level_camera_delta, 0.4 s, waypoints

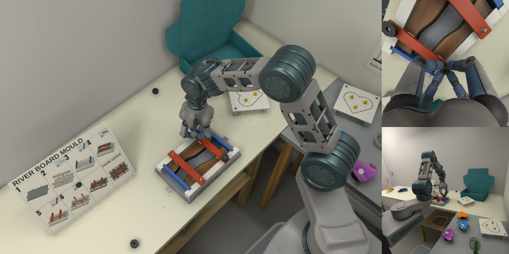R 12 982 638, 0 100 0, -64 0 77, 18, tips 0 -19 156, 19 0 156, 0 18 156, -18 0 156. Base. Camera 1049, -1 83 56, 100 1 0

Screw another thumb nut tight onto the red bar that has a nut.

R500498499500597501485t500516491i475500485m500476486r525500485 B500500500
